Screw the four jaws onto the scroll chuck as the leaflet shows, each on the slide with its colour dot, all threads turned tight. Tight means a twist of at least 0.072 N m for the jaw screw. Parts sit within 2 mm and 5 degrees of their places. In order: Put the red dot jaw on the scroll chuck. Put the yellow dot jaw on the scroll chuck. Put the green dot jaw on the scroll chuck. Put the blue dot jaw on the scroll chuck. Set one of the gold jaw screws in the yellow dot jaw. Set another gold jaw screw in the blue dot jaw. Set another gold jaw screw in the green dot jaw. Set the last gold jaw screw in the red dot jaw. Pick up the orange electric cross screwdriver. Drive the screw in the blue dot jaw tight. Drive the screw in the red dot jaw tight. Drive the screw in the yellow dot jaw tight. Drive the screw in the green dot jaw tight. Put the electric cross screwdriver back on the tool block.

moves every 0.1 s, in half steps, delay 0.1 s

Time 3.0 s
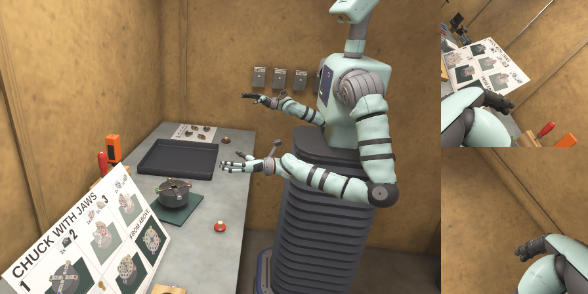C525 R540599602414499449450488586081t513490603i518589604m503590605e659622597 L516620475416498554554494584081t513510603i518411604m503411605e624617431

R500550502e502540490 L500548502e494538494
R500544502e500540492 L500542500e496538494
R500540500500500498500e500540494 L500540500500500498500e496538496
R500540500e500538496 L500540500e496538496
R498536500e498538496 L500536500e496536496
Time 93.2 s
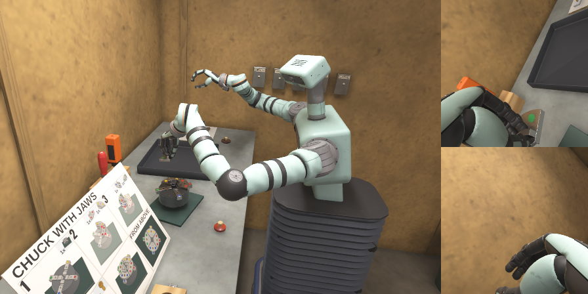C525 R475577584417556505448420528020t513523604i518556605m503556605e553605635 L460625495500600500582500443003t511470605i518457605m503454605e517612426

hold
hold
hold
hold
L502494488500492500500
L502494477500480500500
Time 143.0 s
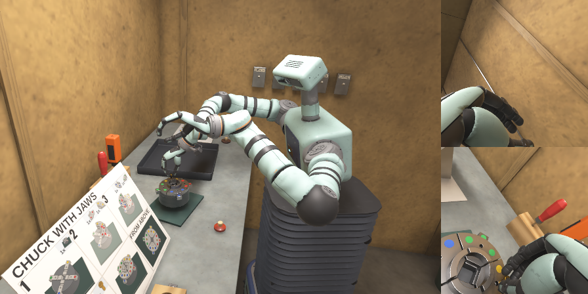C525 R462643489500600500400500492003t513532605i520548605m506547605e506592563 L469577424420558483552581529020t513477605i517444605m503445605e561596385

R502502501
R504502502
R503502503
R501502503
hold
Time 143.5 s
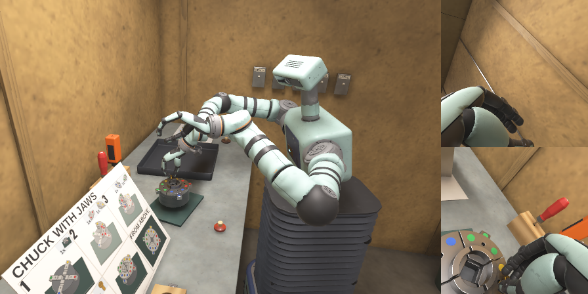C525 R462645489500600500400500492003t513532605i520548605m506547605e506593563 L469577425420558483552581529020t513477605i517444605m503445605e561596385

hold
R504498502
hold
hold
R503498503
R502502505
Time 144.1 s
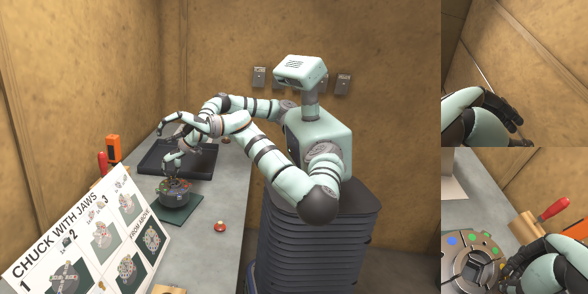C525 R462645489500600500400500492003t513532605i520548605m506547605e506593563 L469577425420558483552581529020t513477605i517444605m503445605e561596385

R503502503
R504502502
hold
R503500503
R503500503
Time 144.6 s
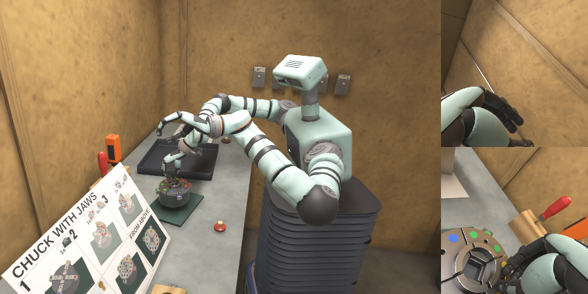C525 R462646489500600500400500492003t513532605i520548605m506547605e506593564 L469577425420558483552581529020t513477605i517444605m503445605e561596385

hold
hold
Rt500501500
hold
Rt500499500i500501500m500501500
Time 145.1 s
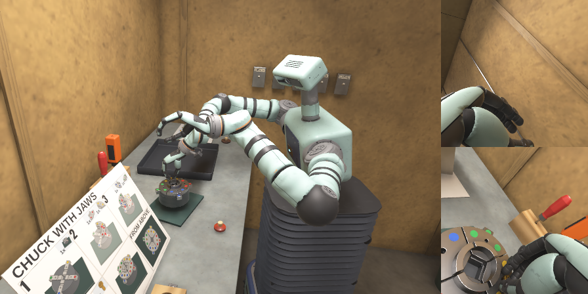C525 R462646489500600500400500492003t513532605i520549605m506547605e506594564 L469577425420558483552581529020t513477605i517444605m503445605e561596385

Rt500498500i500502500m500502500
Rt500497500i500502500m500503500
Rt500497500i500503500m500503500
Rt500493500i500505500m500506500
Rt500492500i500504500
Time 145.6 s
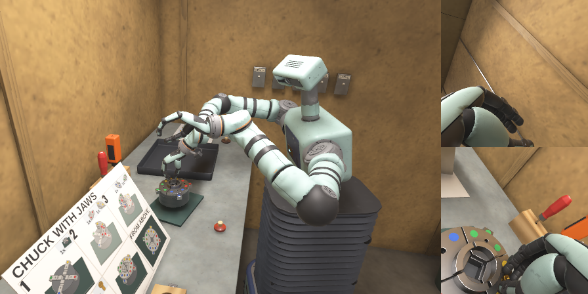C525 R462646489500600500400500492008t513530605i520552605m506550605e506594564 L469577425420558483552581529020t513477605i517444605m503445605e561596385

Ri500502500
hold
Rt499500500
R502486501t500501500
R502472501t500502500
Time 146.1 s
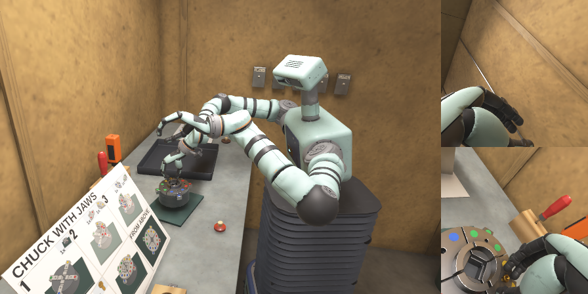C525 R462646489500600500400500492019t513523605i520554605m506554605e506593564 L469577425420558483552581529020t513477605i517444605m503445605e561596385

R503452503500502500500
R502436510500504500500e505464502
R497432536500508500500e506458525
R494438567500512500500
R491454597500516500500
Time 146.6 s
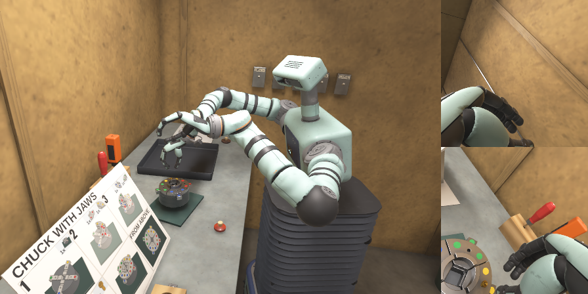C525 R462632494500600500400500496017t513525605i520554605m506554605e508583570 L469577424420558483552581529020t513477605i517444605m503445605e561597385

R489472616498520504500
R490482619495518522500
R495486614495512541500
R498488598493508554500
R501490580490504561500
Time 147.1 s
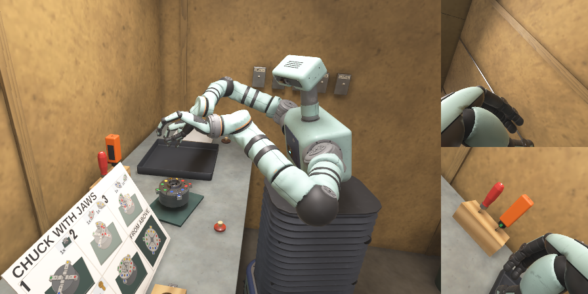C525 R459626524477597497403477511017t513525605i520554605m506554605e513581598 L469577425420558483552581529020t513477605i517444605m503445605e561597385

R503494571491500564500
R502496569491500564500
R499496574491500559500
R498496578491500553500e535538564
R499494565494498539500e531524547
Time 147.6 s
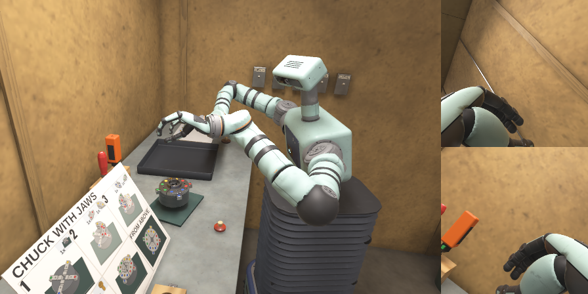C525 R457623544428568489431429516017t513525605i520554605m506554605e522591618 L469577425420558483552580529020t513477605i517444605m503445605e561597385

R500496548496498524500e525512533
R501498527
hold
hold
hold
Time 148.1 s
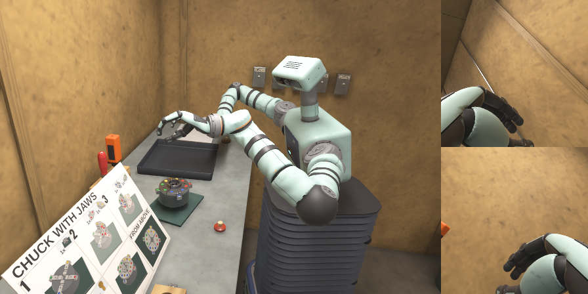C525 R456622553418556487442420517017t513525605i520554605m506554605e526593622 L469577425420558483552581529020t513477605i517444605m503445605e561597385

hold
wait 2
R501498498
hold
R502496501
hold
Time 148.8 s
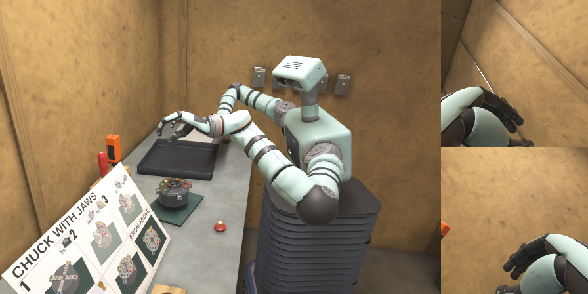C525 R456622552418556487442420517017t513525605i520554605m506554605e526593622 L469577425420558483552581529020t513477605i517444605m503445605e561597385

hold
E493500
E474498
E444495
E412491
E383488
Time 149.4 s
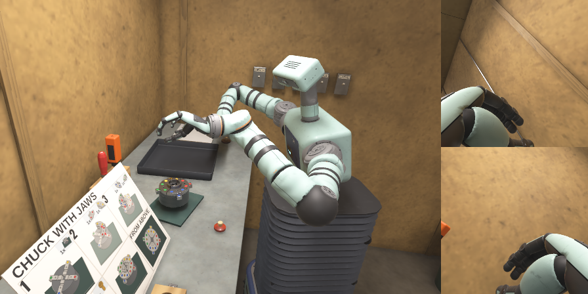C525 R456622552418556487442420517017t513525605i520554605m506554605e526593622 L469577425420558483552581529020t513477605i517444605m503445605e561597385

E363486
E352485
R502498500500500502500 E353485
E364486
E384488
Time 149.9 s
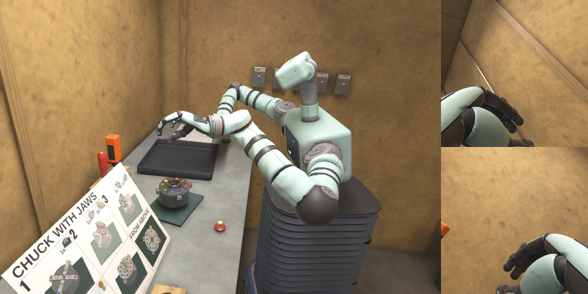C525 R456622552418556487443420517017t513525605i520554605m506554605e526593622 L469577425420558483552581529020t513477605i517444605m503445605e561597385

E413491
E448495
hold
hold
hold
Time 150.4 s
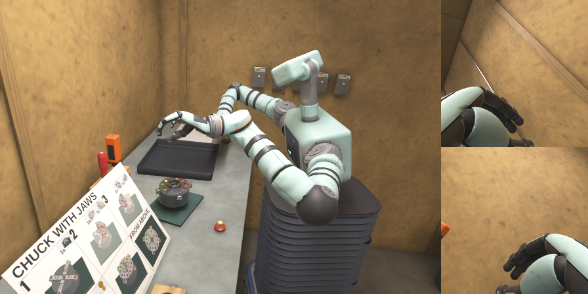C525 R456622552418556487443420517017t513525605i520554605m506554605e526593622 L469577425420558483552581529020t513477605i517444605m503445605e561597385

hold
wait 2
R502492520498502499500
R499488544
R498482574494504500500
R498478598490506499500e566476549
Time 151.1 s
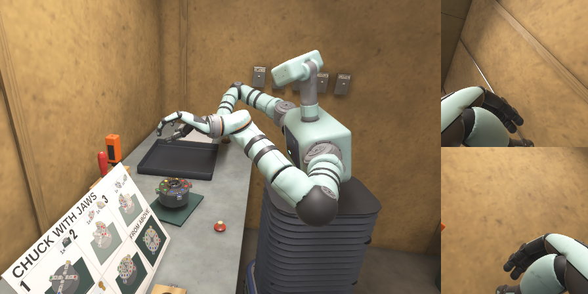C525 R455621559418556487443420519017t513525605i520554605m506554605e532591628 L469577425420558483552581529020t513477605i517444605m503445605e561597385

R498474614487508500500e578472548
R497474621484512497500
R494482621482514490500
R491486621482516487500
R493496623483518477500
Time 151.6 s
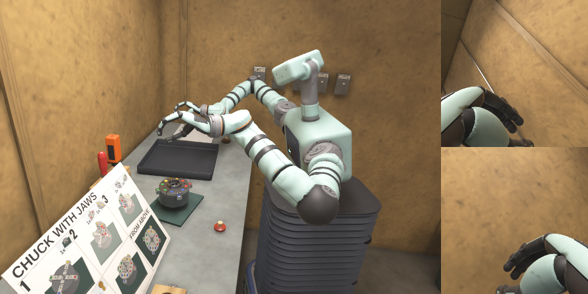C525 R453616591420558488441427536017t513525605i520554605m506554605e554585640 L469577425420558483552581529020t513477605i517444605m503445605e561597385

R493506623485518469500
R493514620490516460500
R491524618495516451500
R489534614498514446500
R489542609504510443500
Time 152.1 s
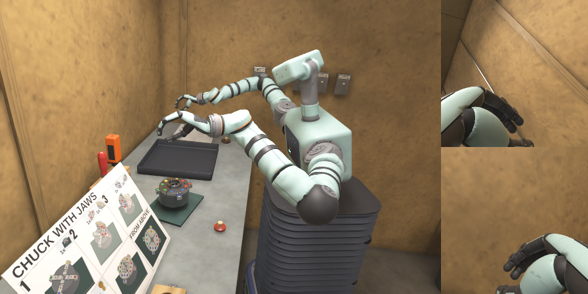C525 R450622626445583492427456553017t513525605i520554605m506554605e561583641 L469577425420558483552581529020t513477605i517444605m503445605e561597385

R490548607507506443500e447496482
R491552603507502448500
R492558593508500457500
R494570584507500464500
R495580561505500473500
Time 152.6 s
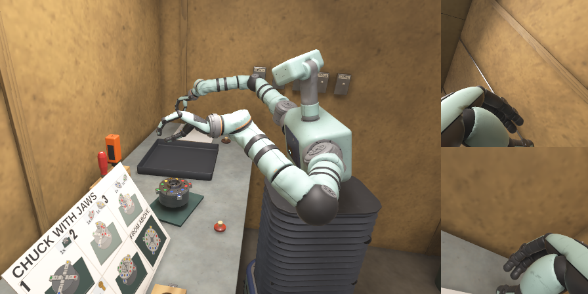C525 R448638654488599497416491554017t513525605i520554605m506554605e545586636 L469577425420558483552581529020t513477605i517444605m503445605e561597385

R497584537506500481500
R501570517505500488500
R503550503
R504524498
hold
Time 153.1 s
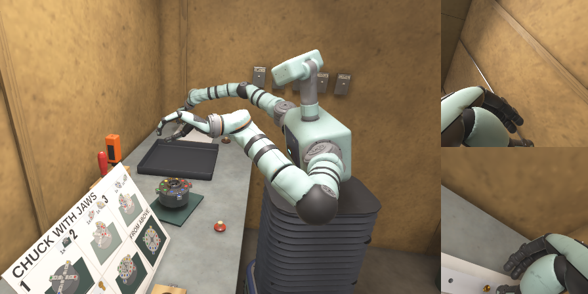C525 R448657662500600500415501553017t513525605i520554605m506554605e538594633 L469577425420558483552581529020t513477605i517444605m503445605e561597385

R503498497
hold
hold
hold
R504496495
hold
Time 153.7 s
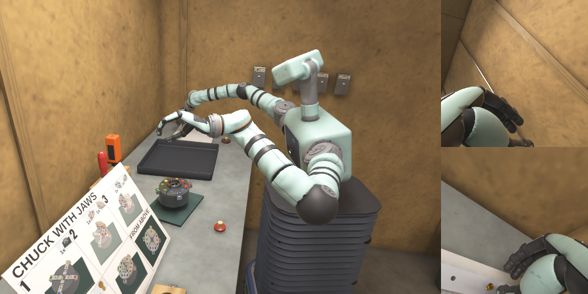C525 R448657662500600500415500553017t513525605i520554605m506554605e538594633 L469577425420558483552581529020t513477605i517444605m503445605e561597385

R503494497
hold
hold
hold
R501510498
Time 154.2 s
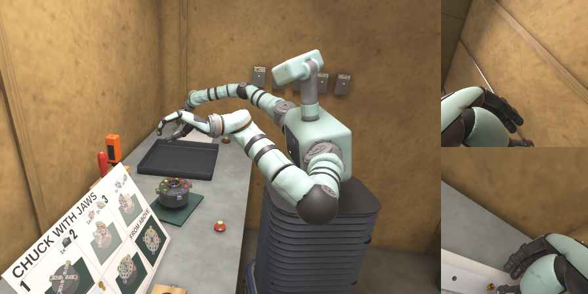C525 R448657662500600500415500553017t513525605i520554605m506554605e538594633 L469577425420558483552581529020t513477605i517444605m503445605e561597385

R501522498
R500528497
R501532498
R503524500
R503514497
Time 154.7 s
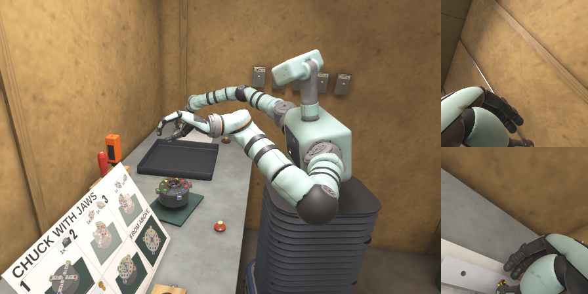C525 R447665662501600500415501553017t513525605i520554605m506554605e536598632 L469577425420558483552581529020t513477605i517444605m503445605e561597385

R503506497
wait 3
Rt500503500i500498500m500498500
Rt500505500i500496500m500496500
Rt500505500
Rt500500499i500496500m500496500
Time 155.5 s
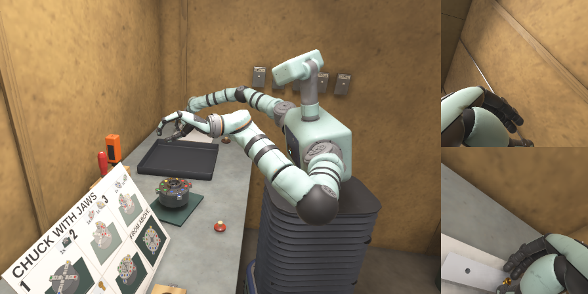C525 R447666662500600500415500553013t513526605i520552605m506552605e536598632 L469577425420558483552581529020t513477605i517444605m503445605e561597385

Rt500500499i500496500m500496500
Ri499500500m500496500
Rm500496501
Rm500496501
Ri500501500m500496500
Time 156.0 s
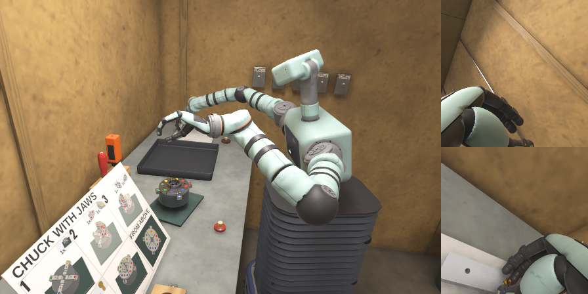C525 R447666662500600500415500553010t512526604i520551605m506546605e535598632 L469577425420558483552581529020t513477605i517444605m503445605e561597385

Rt500502500i500499500m500500499
hold
Ri500498500
hold
hold
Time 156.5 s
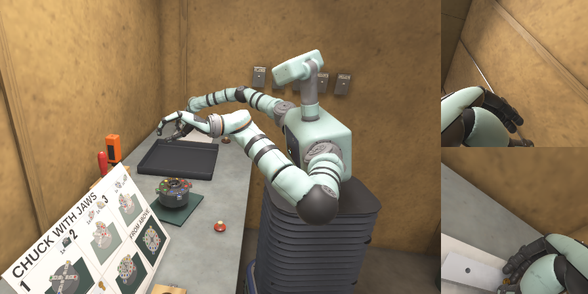C525 R447666662501600500415500553009t512526605i520551606m506546604e535598632 L469577425420558483552581529020t513477605i517444605m503445605e561597385

hold
hold
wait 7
R504486498
R504472498
R501452498500498503500t500502500m500499501
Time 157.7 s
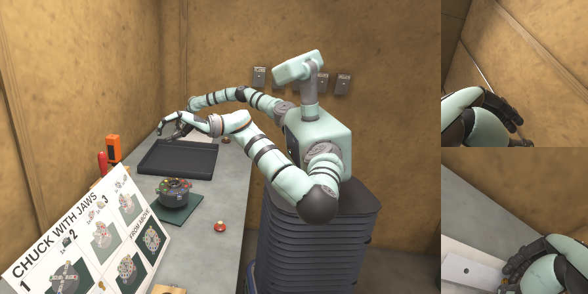C525 R448664662501600500415500553008t513527604i520549605m506546604e536597632 L469577425420558483552581529020t513477605i517444605m503445605e561597385

R502436491500496503500e509472502
R507446477500494500500t500505500i500495500m500496501e509470502
R506472481t500505500
Rt500505500i500495500
R501498498t500505500i500495500
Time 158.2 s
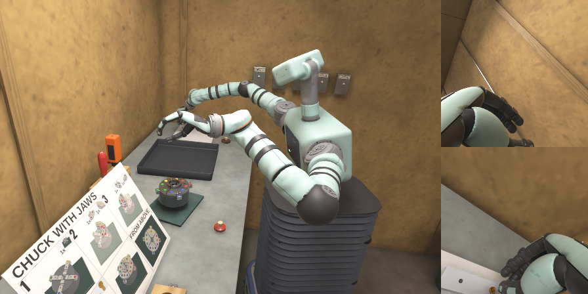C525 R448654659500600500414500551000t513532605i520545606m506542606e539591633 L469577425420558483552581529020t513477605i517444605m503445605e561597385

Rt500503500i500498500
Rt500502499i500498499m499499499
Rt500502499
hold
Ri500499500
hold
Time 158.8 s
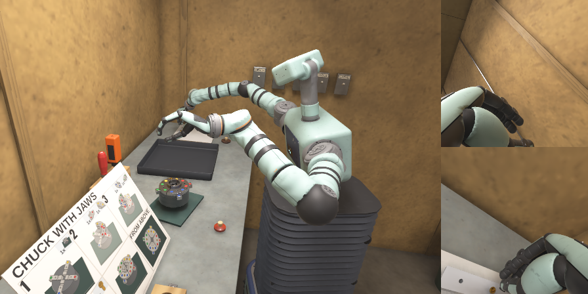C525 R448654659500600500414500551000t513534604i520542605m505542605e539591633 L469577425420558483552581529020t513477605i517444605m503445605e561597385

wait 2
R501496493
R496494471501498498500
R489488436503496497500
R482478398504492498500
R478464368512490502500
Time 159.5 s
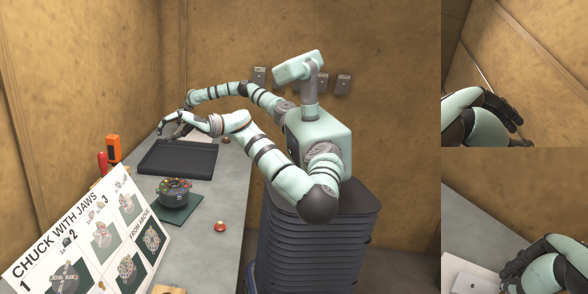C525 R446653649501600502413500549000t513534604i520542605m505542605e538589632 L469577425420558482552581528020t513477605i517444605m503445605e561597385

R477444344517488511500
R480420328520486525500
R488394317519484542500
R499372310513480559500e486458473
R519358308506476570500e486456470
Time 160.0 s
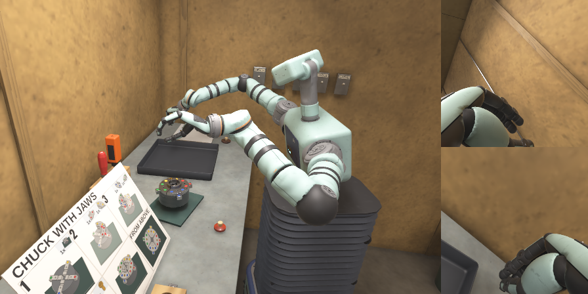C525 R440632603474595517411470534000t513534604i520542605m505542605e535579626 L469577425420558483552581529020t513477605i517444605m503445605e561597385

R540358317496470573500e492460475
R559368335487466568500e495464478
R568390364483466557500e497472482
R560420401485470542500e498484487
R539454444489480525500e499488492
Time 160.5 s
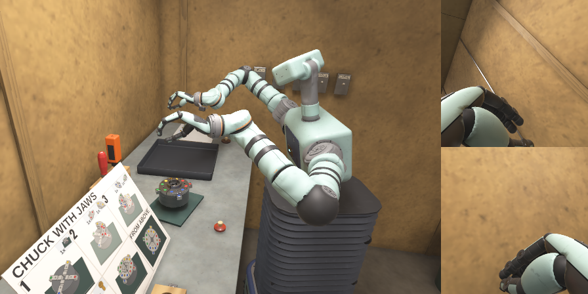C525 R453596558422562495438423517000t513534604i520542605m505542605e535570621 L469577425420558483552581529020t513477605i517444605m503445605e561597385

R517482480e498496496
hold
hold
hold
hold
hold
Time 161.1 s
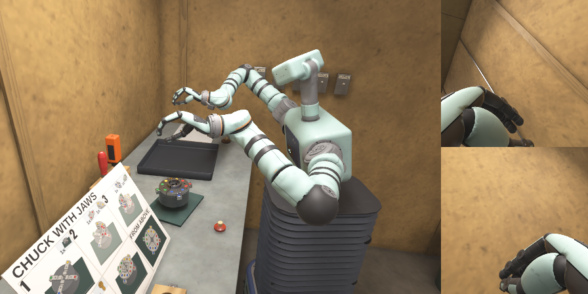C525 R456592553418556488443420517000t513534604i520542605m505542605e535569621 L469577425420558483552581529020t513477605i517444605m503445605e561597385

hold
R502498504
hold
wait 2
R502502501
R499524502
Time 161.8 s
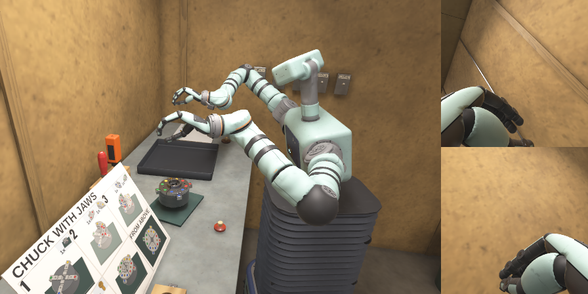C525 R456593553418556488443420517000t513534604i520542605m505542605e535570621 L469577425420558483552581529020t513477605i517444605m503445605e561597385

R494562500502502501500
R494596500
R500612500500500500500e460570498
R508604499e469572500
R513570500497498500500
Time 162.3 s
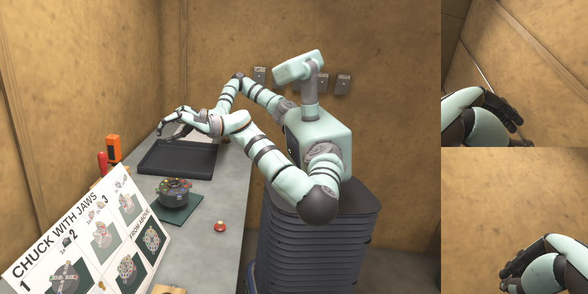C525 R455618553418556489443420516000t513534604i520542605m505542605e526584620 L469577425420558483552580529020t513477605i517444605m503445605e561597385

R510530501
R506506500
hold
hold
hold
hold
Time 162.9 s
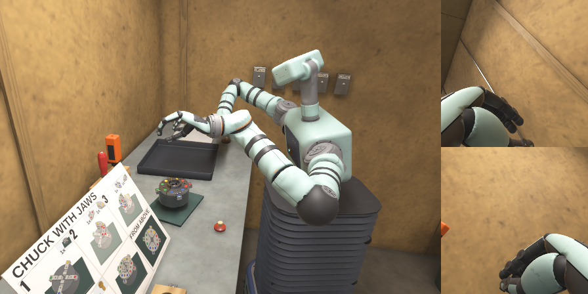C525 R456622553418556487443420517000t513534604i520542605m505542605e525587620 L469577425420558483552581529020t513477605i517444605m503445605e561597385

Re500518506
Re501530508
hold
Re499512502
hold
